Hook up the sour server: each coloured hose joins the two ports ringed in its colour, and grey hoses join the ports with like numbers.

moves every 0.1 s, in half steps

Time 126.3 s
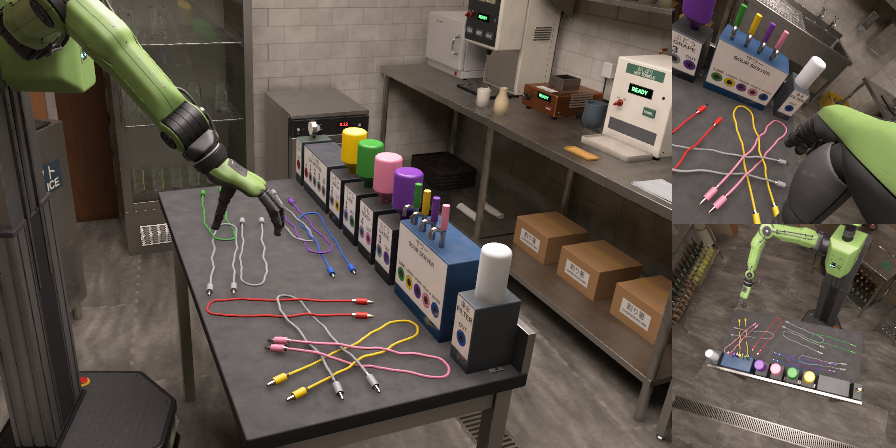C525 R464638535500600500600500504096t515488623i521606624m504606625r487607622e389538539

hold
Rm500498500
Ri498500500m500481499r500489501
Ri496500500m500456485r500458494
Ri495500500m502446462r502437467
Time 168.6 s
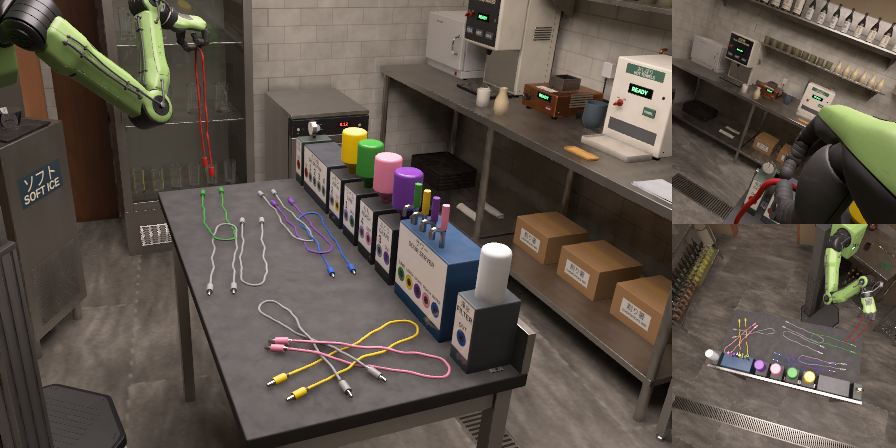C525 R404594736515591538582467546000t518537607i519553609m507544564r490543558e384620666

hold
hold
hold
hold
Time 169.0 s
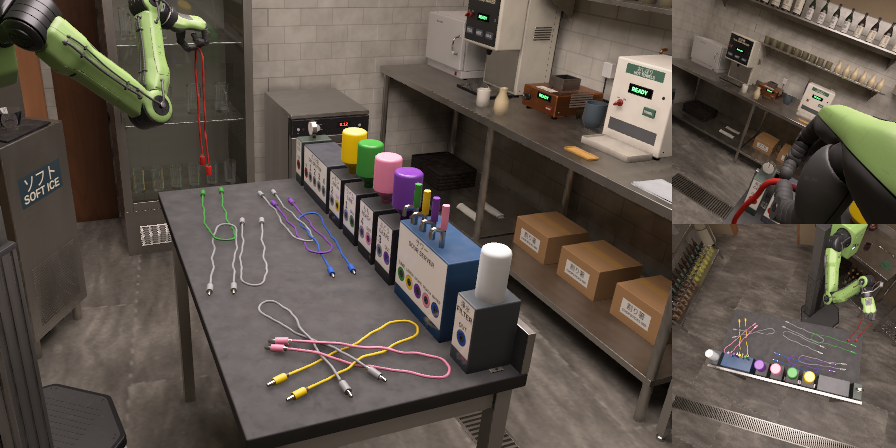C525 R404594736515591538582467546000t518537607i519553609m507544564r490543558e384620666

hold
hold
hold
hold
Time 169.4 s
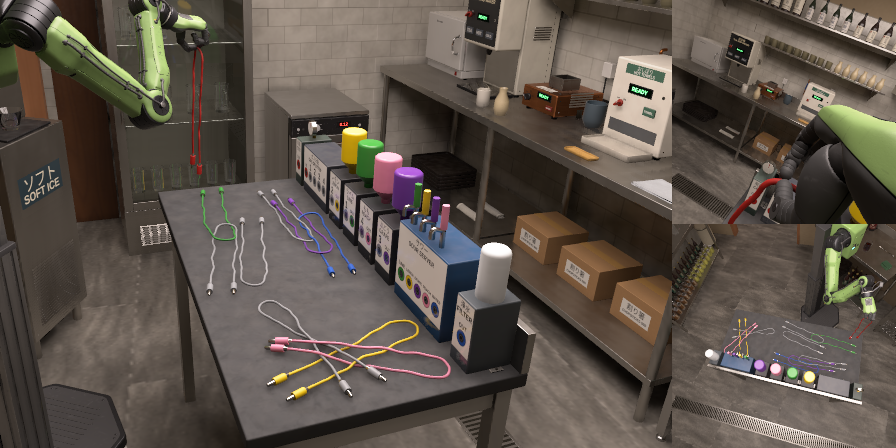C525 R404594736515591538582467546000t518537607i519553609m507544564r490543558e384620666

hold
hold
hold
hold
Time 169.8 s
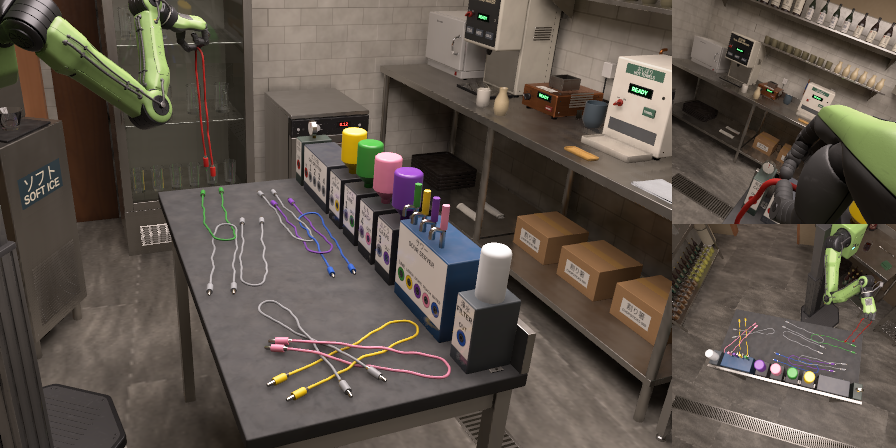C525 R404594736515591538582467546000t518537607i519553609m507544564r490543558e384620666

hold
R477500506498490499500
R452500514498480496500
R429504520497472498500
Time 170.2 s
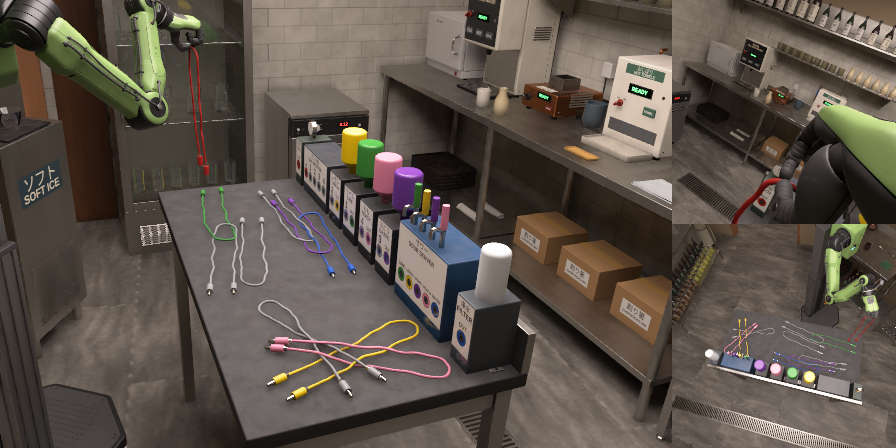C525 R397595738513591539577466554000t518537607i519553609m507544564r490543558e381622668

R419510525496470499500
R433526518489470495500
R458544501482474491500
R485558471479484488500
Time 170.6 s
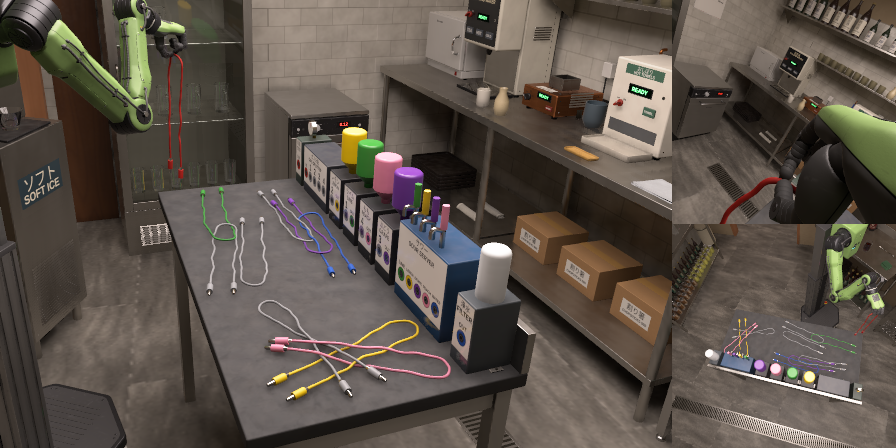C525 R385602740510594531562469572000t518537607i519553609m507544564r490543558e370627671

R509564443480494487500t500503498i500496498m500500502r500499501
R519564428481500485500
R521560425482502488500m500500503r500499502
R521558428478502486500
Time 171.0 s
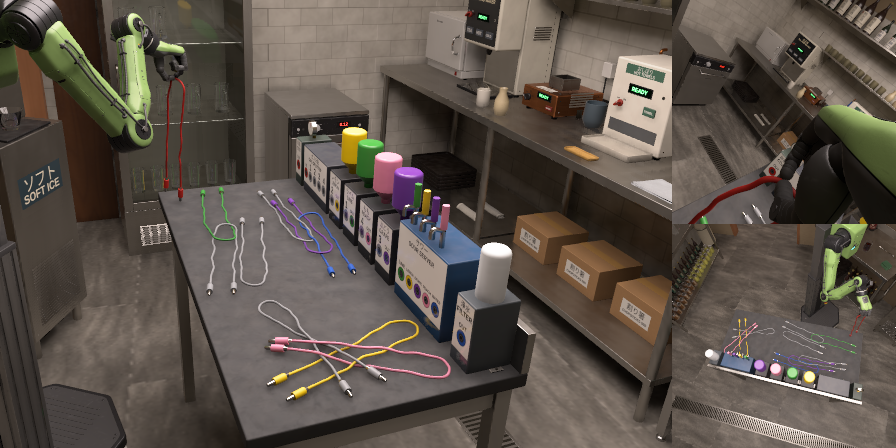C525 R389616724520596517559474576000t518536607i519553609m507544567r490542559e374633655

R523560433474498485500
R522562438469496485500
R524562439467496488500
R523562436471504493500m500500501
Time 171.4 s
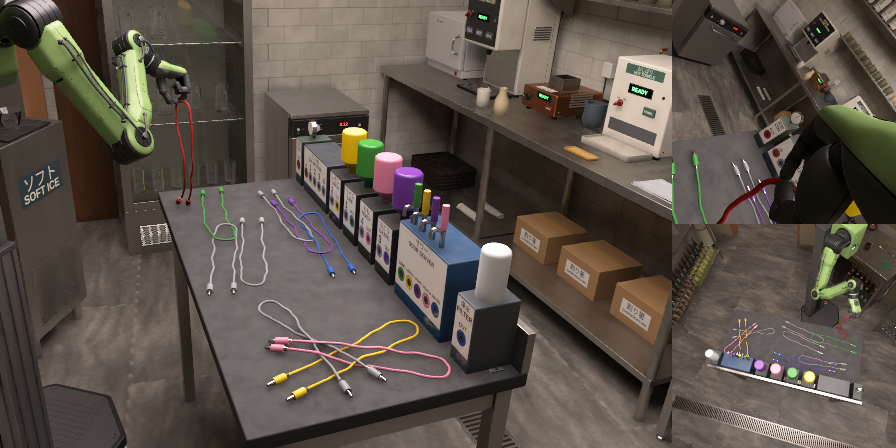C525 R394630709530595496555486582000t518536607i519553609m507544567r490541560e379634638

R523562433479512498500r500500501
R521562432488522504500
R521564432494528506500
R523568433498526503500
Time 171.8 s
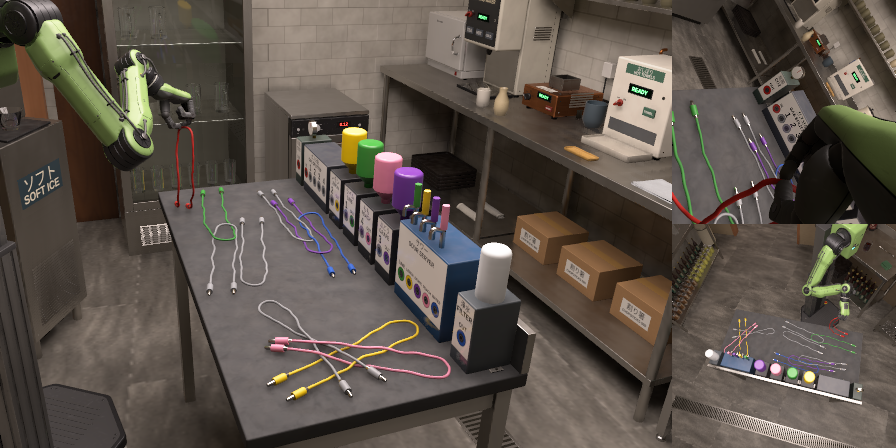C525 R399644694526595484569494572000t518536607i519553609m507544568r490541561e383631620

R524570434500518500500
R523572436500510500500
R521574435502504501500
R520574437502498504500
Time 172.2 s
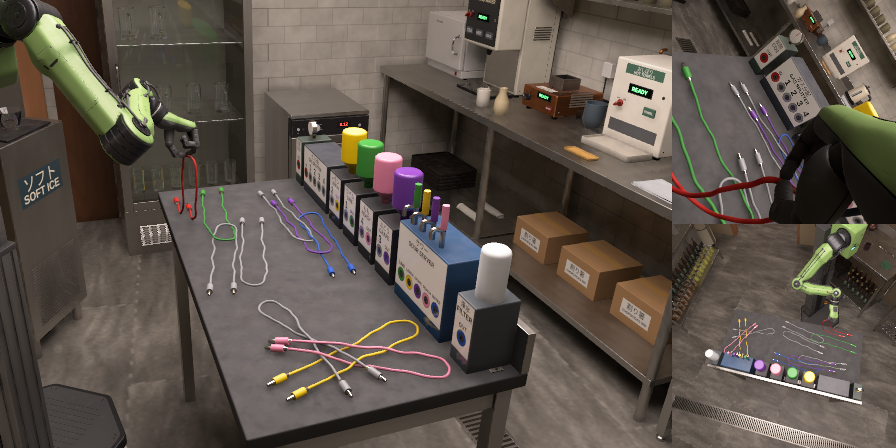C525 R404660679524595483573494568000t518536607i519553609m507544568r490541561e389619600

R519574438501492506500
R520574441499488509500
R519572443499486512500
R515568448500484514500t500504498
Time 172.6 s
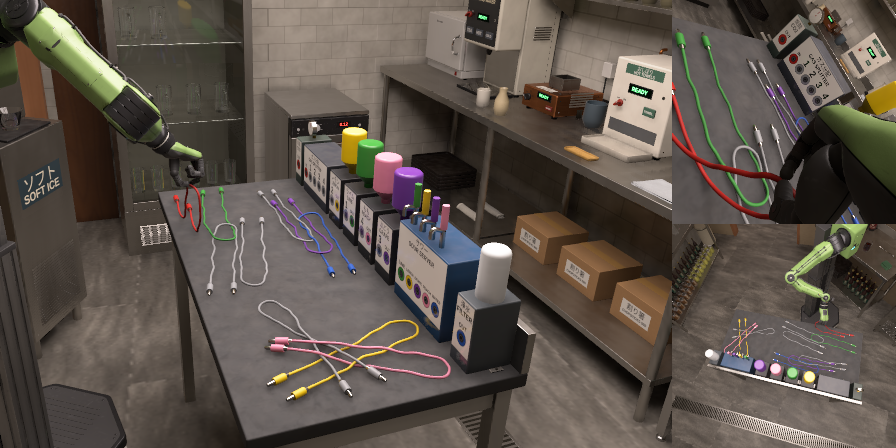C525 R408674667520597484568498573000t518536607i519553609m507544568r490541561e397601589

R514564449501482517500m500500499r500500499
R513558451500482519500t500505497i501495497
R512554453500482519500m500500498r500501498
R513550456501482520500t500505498
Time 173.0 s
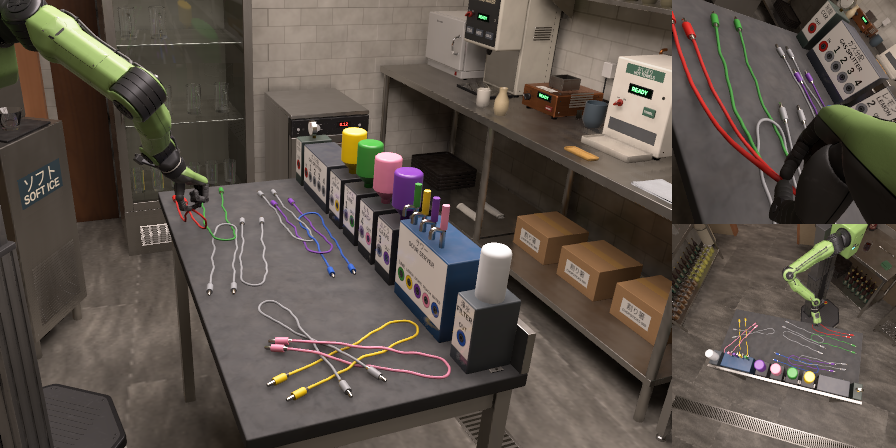C525 R411688657509599486557506582000t518536607i519553609m507544567r490542559e402590587

R514546457504482519500t500504498i501497498r500500499
R516544458508484517500m500500501r500499501
R513544458512486515500i501496498
R511542462514488512500
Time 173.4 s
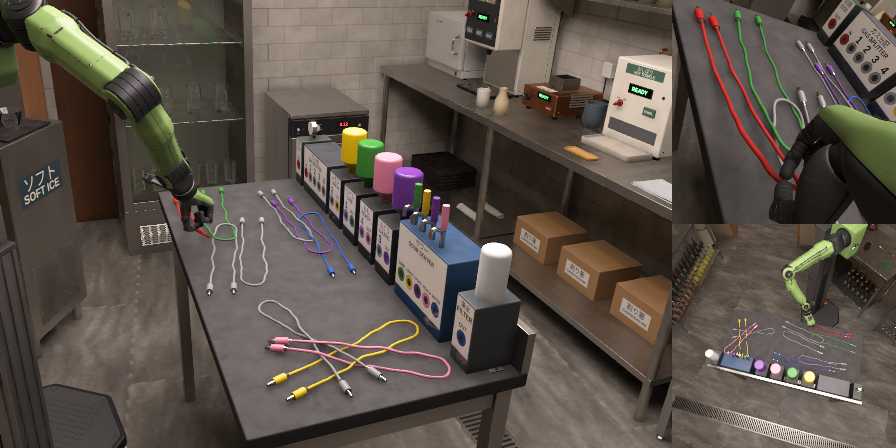C525 R414699646496600493544508589000t518536607i519553609m507544567r490541560e400590584

R508536469514490507500t500505497i500495497m500500499r500501499
R504526479512490503500m500500498
R502518487510490499500i501495497r500501498
R501510496506494499500t500505498
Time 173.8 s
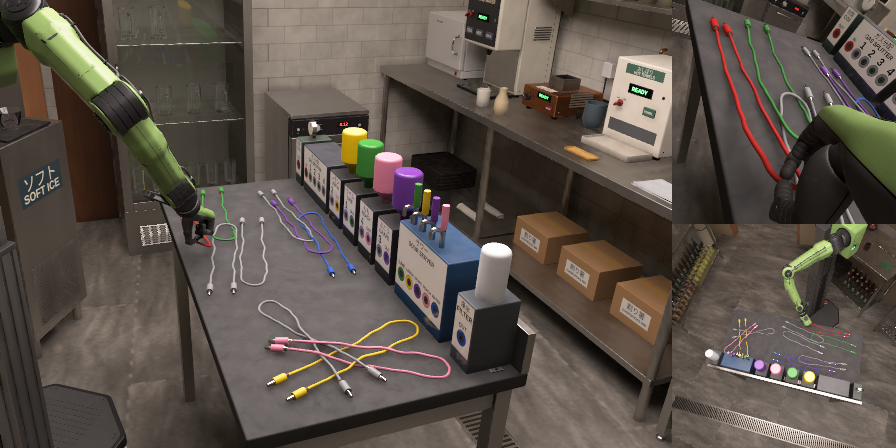C525 R415704642494600501538501593000t518536607i519553609m507544565r490542558e394596580

R500502500t500504498i501497498m500500501r500499500
Rr500499502
Rm500500502
Rt500503498
Rt499498500i499503499m500500503r500500502
Rt499488502i498516500m499499505r500499504
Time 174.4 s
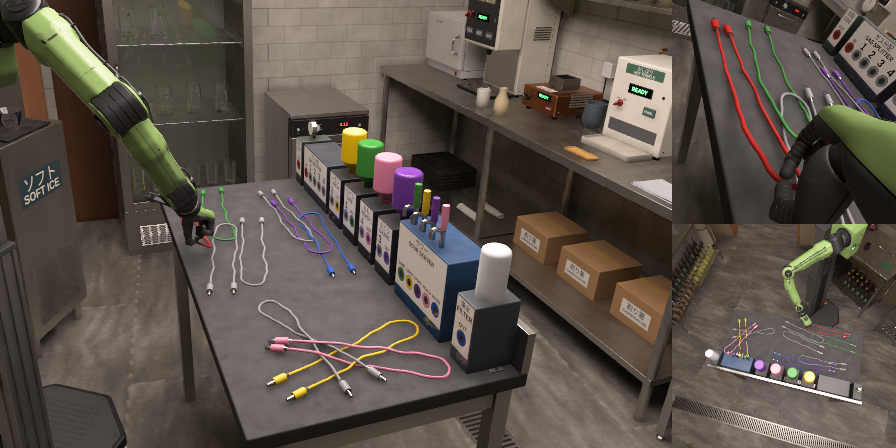C525 R415704642494600501537501593000t518536607i519553608m507544568r490542560e394597580

Rt498481501i497523500m499500506r500499505
Ri498519499m500500505r500499505
Rt499490500
Rt499497499m500500501r500500501
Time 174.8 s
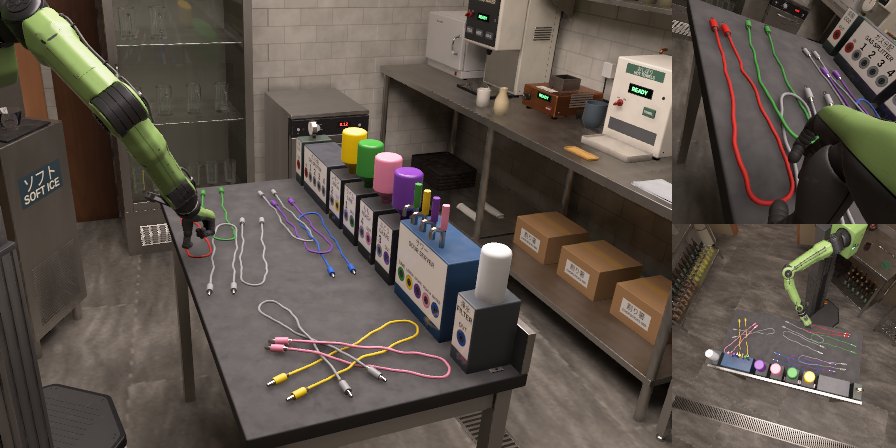C525 R415704642494600501537501593027t516518608i516576607m506544574r490540566e394597580

hold
Rt500500499
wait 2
R504482501500494507500
R509466501500490514500
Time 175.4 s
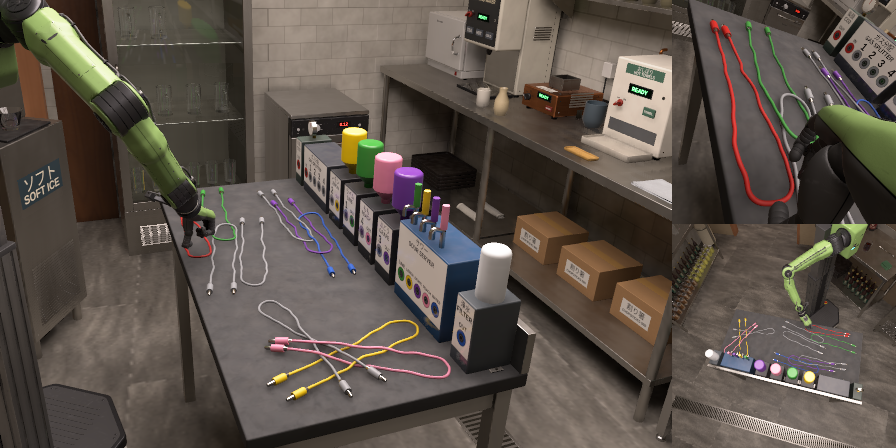C525 R415703642493600502536501593028t516517607i516577607m506544574r490540566e395595581

R508460506501488520500
R506460509505486525500
R503458507508486527500
R503456502509486530500
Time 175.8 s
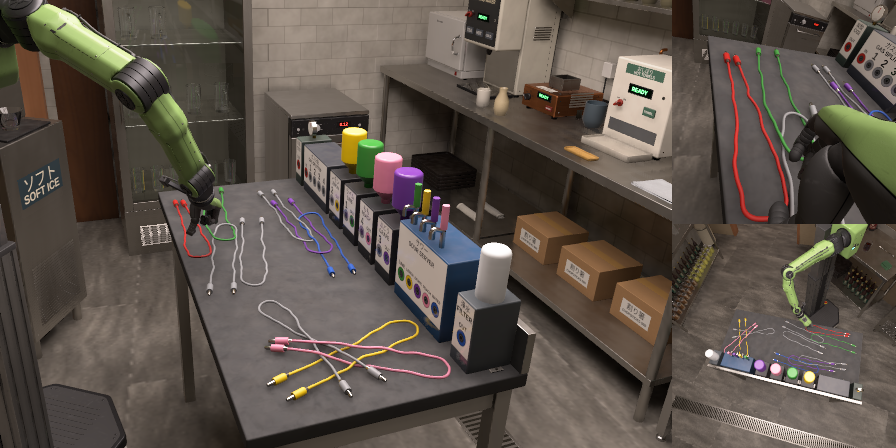C525 R416694644475597503526503597029t516517607i516577607m506544574r490540566e404585588

R503454499510486528500
R502454497510486528500
R501454496508486527500
R502456494506488523500
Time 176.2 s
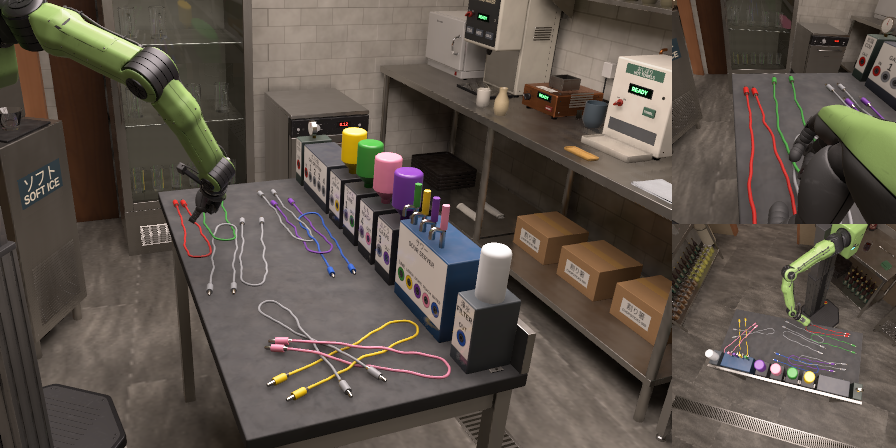C525 R416684643455589506515500599029t516517607i516577607m506544574r490540566e408581592

R502464494507490519500
R501470496506494513500
R499482497502496508500
hold
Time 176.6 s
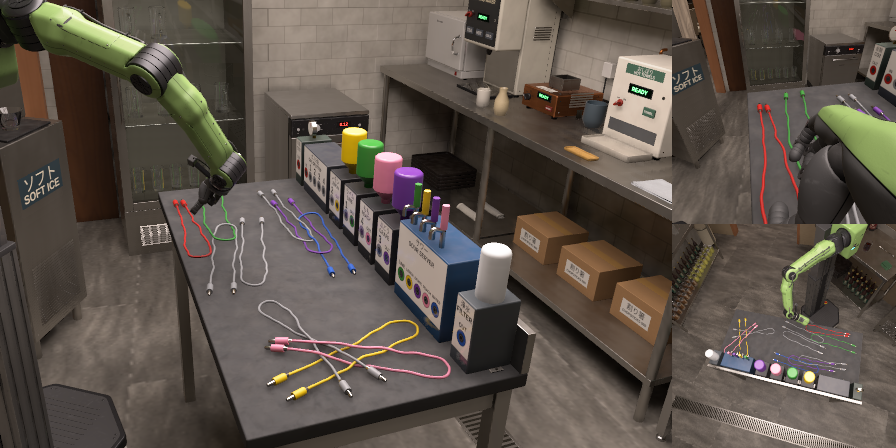C525 R416678642446584507510498600029t516517607i516577607m506544574r490540566e409579594

hold
hold
hold
R486500524504498498500t501505500i500496501
R473500552506494494500t502513500i501489501
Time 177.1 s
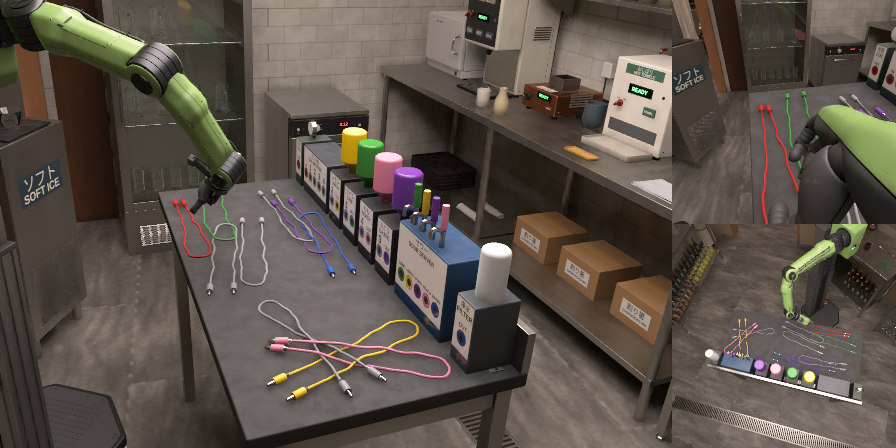C525 R415677644445584507509497600027t516518607i516576607m506544574r490540566e409579595

R461498573508490488500i501488500
R450496582509488487500i501495500
R444492585513490484500i500496500
R442488584514492483500t500502499i500497500
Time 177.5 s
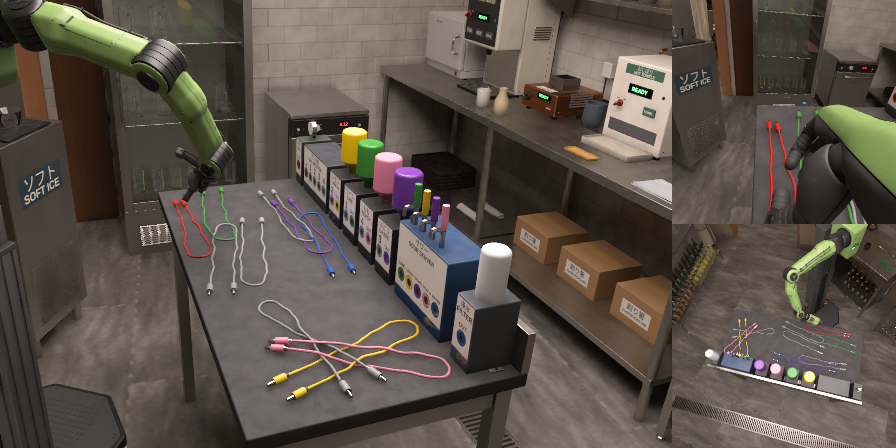C525 R405677661453588509500490600010t518530607i517566608m506544574r490540566e411578598

R438484583516494479500t499495499i500497499m500500499
R437480581518498476500t500499500i500499500m501500500
R444480573519502474500t500500499i500498499m501500500
R457480565520508473500t501504499i501496499m500500498r500500497
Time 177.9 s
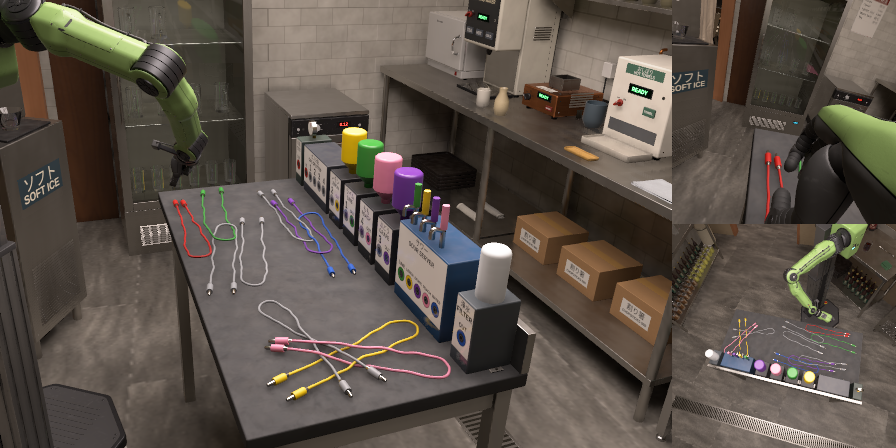C525 R393673679469593519495478597010t517529606i518563608m507543574r490540566e410581597

R475484556519512472500t500500499i500499500m499500500r500499500
R491488549514514471500t500502500i500498500m499500499r500500499
R502492544513516470500t500500501i500502501m500500502r500500502
R506494542513518470500m500500501
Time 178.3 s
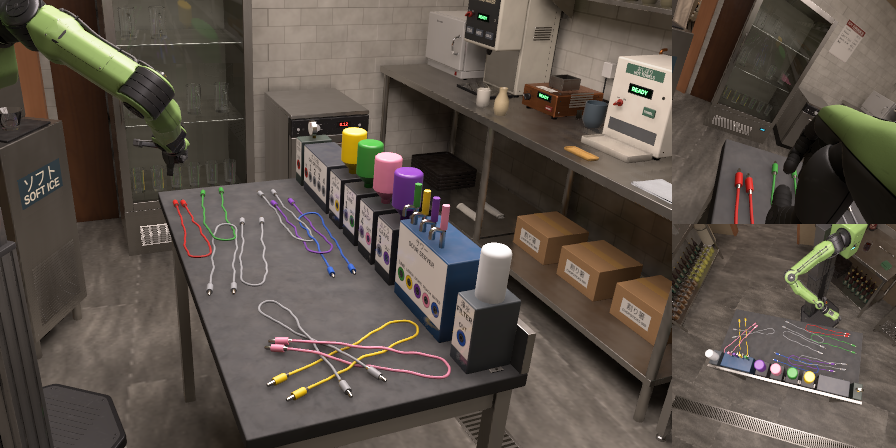C525 R391670691493595532499468595006t518531606i518561607m506543573r490540565e404593592

R505496539508520469500r500500501
R503498538504522469500
R499500538499522473500
R493500539493520474500
